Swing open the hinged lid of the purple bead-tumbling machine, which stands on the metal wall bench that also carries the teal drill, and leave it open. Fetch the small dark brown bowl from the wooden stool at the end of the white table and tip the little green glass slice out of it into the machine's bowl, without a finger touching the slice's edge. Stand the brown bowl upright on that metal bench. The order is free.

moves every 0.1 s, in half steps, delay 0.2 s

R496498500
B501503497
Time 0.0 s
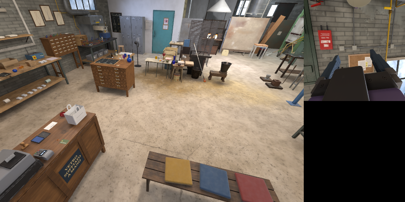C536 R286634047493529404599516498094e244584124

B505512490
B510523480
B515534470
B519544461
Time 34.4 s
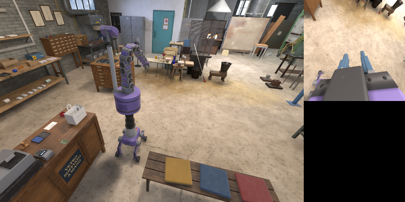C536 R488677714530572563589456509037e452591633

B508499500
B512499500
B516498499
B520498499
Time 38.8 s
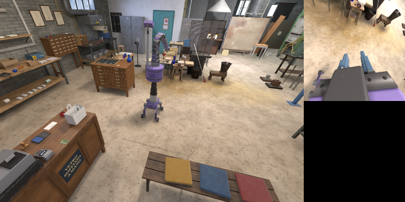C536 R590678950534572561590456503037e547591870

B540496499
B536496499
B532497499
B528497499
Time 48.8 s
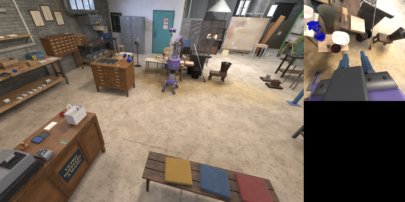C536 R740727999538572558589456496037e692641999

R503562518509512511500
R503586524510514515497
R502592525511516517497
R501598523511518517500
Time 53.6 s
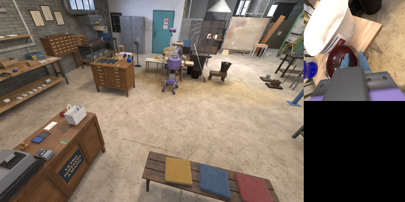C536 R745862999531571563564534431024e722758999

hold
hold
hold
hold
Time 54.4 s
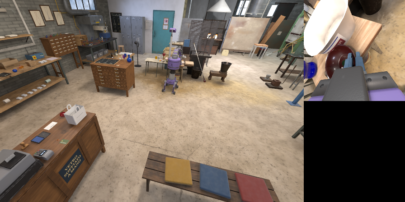C536 R745862999531571563564534431011e722758999

hold
hold
R496476491
R493454483
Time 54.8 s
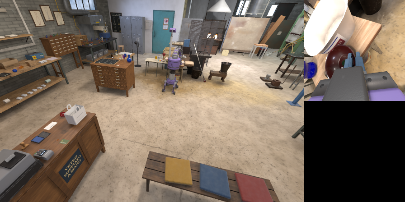C536 R745862999531571563564534431011e722758999

R490436476
R488430470
R491416471503502501500
R491412471
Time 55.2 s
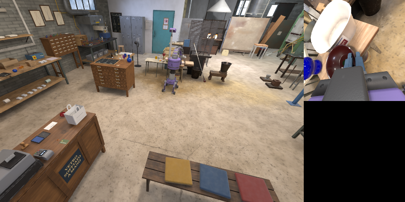C536 R743852999531571563564533431011e725750999

R497404476500502500500
R499400477500502500500
R499400477501502502500
R502398478501504502500
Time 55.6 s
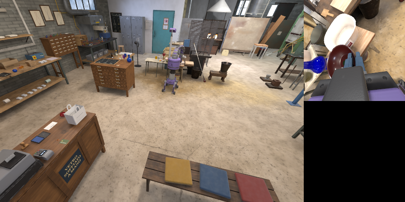C536 R742833999532571563563533430011e731733999

R501394480
R501392480502504499500
R500394478
R500394478500504500500
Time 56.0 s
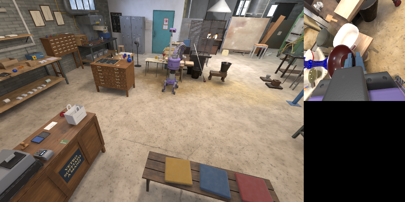C536 R742811999533571562561534429011e733712999

R502392480
R500392478501504502500
R499394477
R498392475500504500500
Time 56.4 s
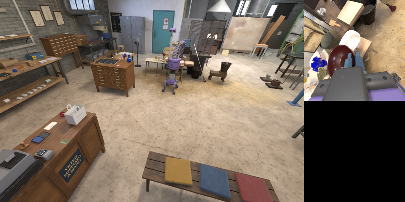C536 R742789999535571561560534427011e728691999

R498392475502504499500
R497392476502504499500
R498394473500504500500
R495394472500504500500
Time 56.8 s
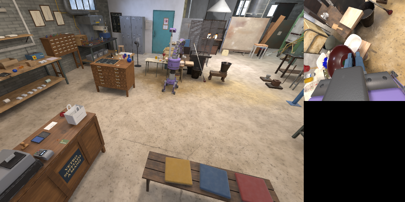C536 R742766999536571561558534426011e719670999

R495392472502506499500
R495392472
R495394472501504502500
R497400471501504502500
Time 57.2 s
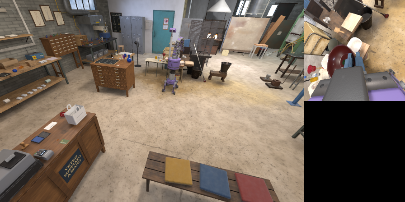C536 R741744999538571559556534424011e704652999

R496436480
hold
hold
hold
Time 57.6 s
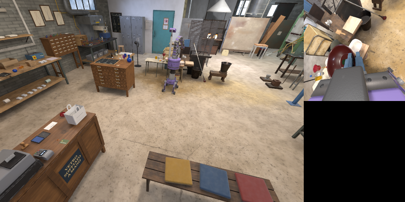C536 R741728999539571559554534423011e692641999

hold
B497502504
B492506511
B486511519
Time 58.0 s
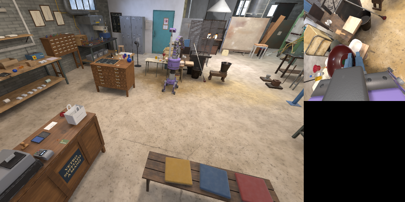C536 R741728999539571559554534423011e692641999

B479515526
B473518534
B467522541
B462525547
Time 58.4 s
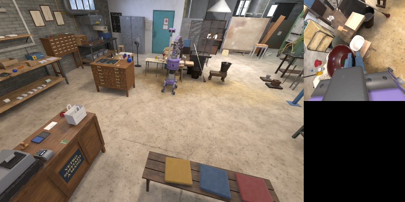C536 R727728999535571561559534427011e684641999

B457528553
B452530559
B448532564
B445534567
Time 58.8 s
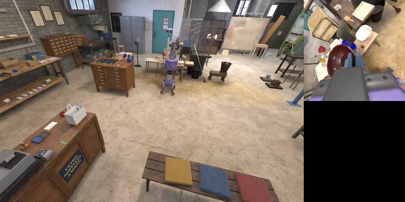C536 R694728999526571566569534436011e663641999

B443536570
B441537573
B439537575
B439537575
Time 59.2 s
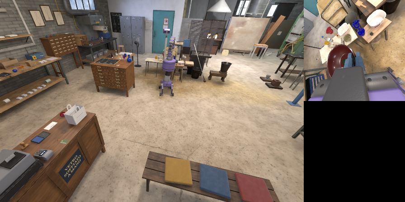C536 R649728999512571570581534452011e638641999

B439537575
B440537573
B441537572
B444535569
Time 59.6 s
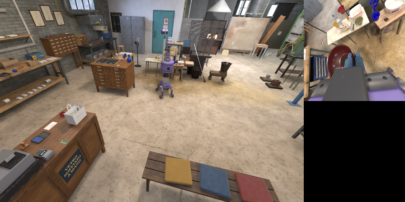C536 R605728999496571570590534471011e613641999

B446534566
B450532562
B454529557
B459526551
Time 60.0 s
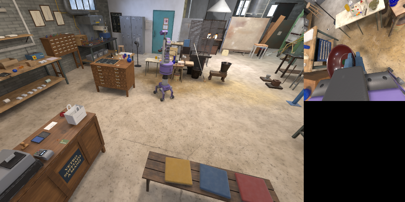C536 R570728999482571568594534490011e595641999

B464523545
B470520538
B475517531
B481513524
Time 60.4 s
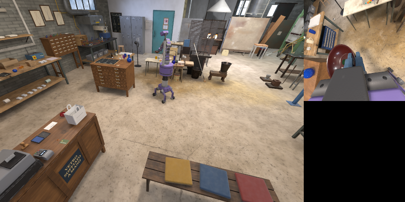C536 R550728999472571565594534504011e587641999

B488508516
B494504508
B498503504
B501507507
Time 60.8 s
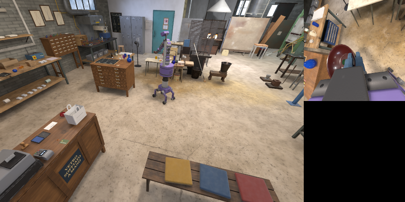C536 R542728999467571563594534510011e584641999

B502515515
B503523524
B503531531
B503537538
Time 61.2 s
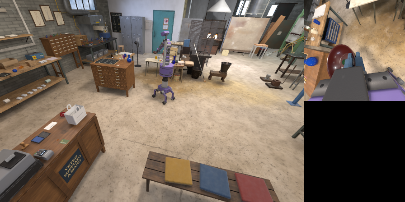C536 R537728999465571561593534513011e580641999

B503544546
B503549552
B503554557
B503558562
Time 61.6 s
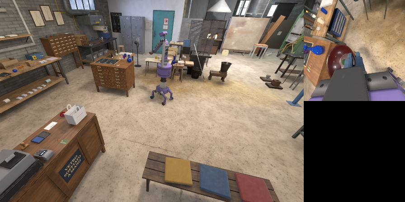C536 R508728999458571557591534525011e561641999

B503562567
B503566571
B503569573
B503572575
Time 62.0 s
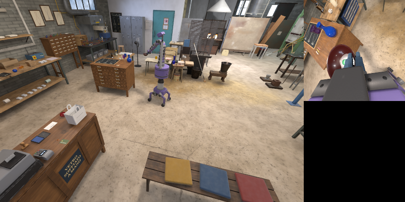C536 R470728999448571548584534542011e537641999

B502572575
B502572575
B503570575
B503569574
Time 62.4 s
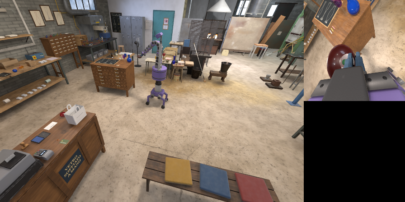C536 R436728999439571535573534560011e514641980

B503567571
B503565568
B503560564
B503556559
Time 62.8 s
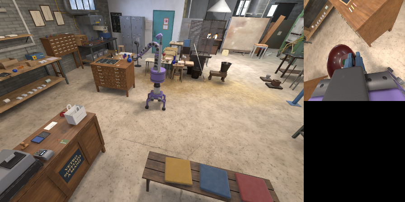C536 R414728965432571520558534574011e499641944

B503551554
B502545547
B502538541
B502532534
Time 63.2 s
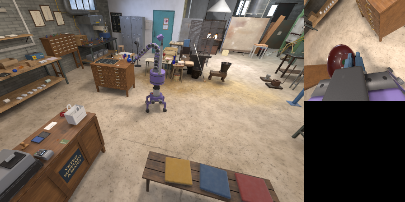C536 R406728918430571509544534583011e493641911

B502525526
B502518519
B501510511
B501503505
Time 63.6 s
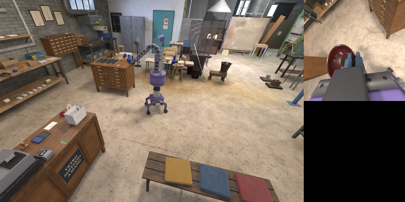C536 R405728892429571502536534587011e493641893

B505502506
B512504512
B519508520
B526512529
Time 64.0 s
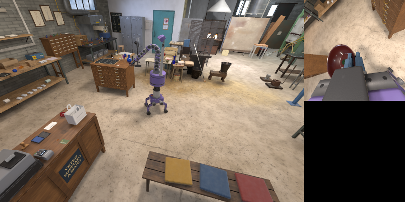C536 R404728888429571499534534588011e492641889

B532515536
B538517543
B543519549
B548522555
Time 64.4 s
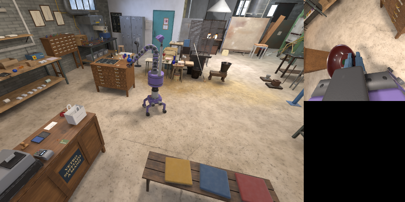C536 R393728867430571493525534590011e482641877

B552524561
B556526565
B560528569
B562530571
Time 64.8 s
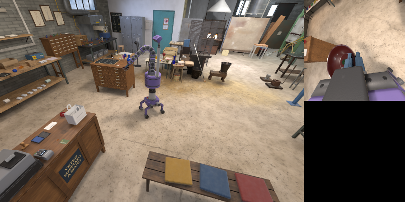C536 R379728828432571481510534594011e466641854

B563531574
B564531575
B565531576
B565531575
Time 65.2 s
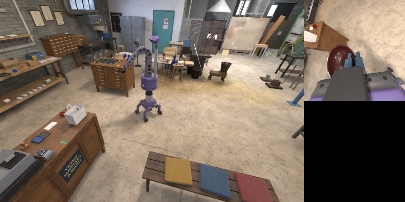C536 R372728775438571467489534593011e452641820

B564531574
B561530571
B559529568
B556527565
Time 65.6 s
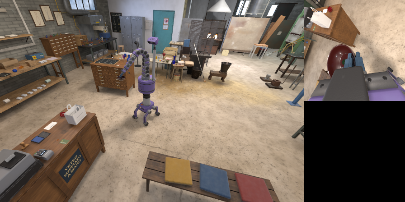C536 R376728721447571454468534589011e444641782

B552524560
B548522555
B543519549
B537516543
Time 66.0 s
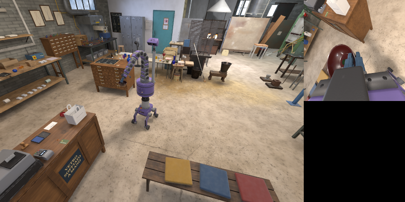C536 R390728676456571445452534581011e444641749

B531514536
B525511528
B518508520
B511505513
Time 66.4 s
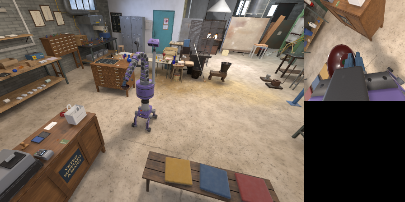C536 R403728649463571440443534575011e448641727

hold
hold
hold
B502500500
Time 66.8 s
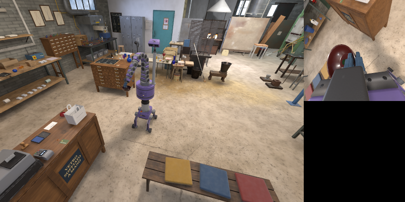C536 R407728643465571438440534573011e449641720

B507500501
B513500501
B520499501
B527498501
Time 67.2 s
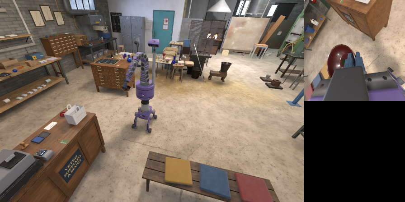C536 R406728641466571438440534572011e449641718

B533498502
B539498502
B546497502
B551496503
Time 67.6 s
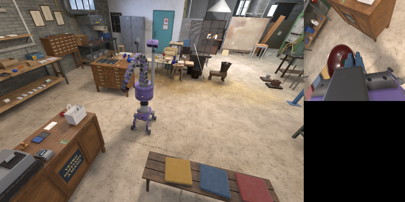C536 R402728629466571438440534572011e445641708

B556496503
B560497503
B564497504
B566496504
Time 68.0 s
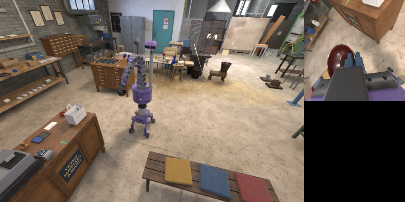C536 R395728607466571438439534572011e438641687

B569496503
B571496503
B572496504
B573495504
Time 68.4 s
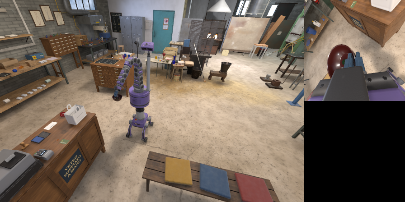C536 R387728579467571437438534571011e429641660

B572495504
B571496504
B569496504
B567496504
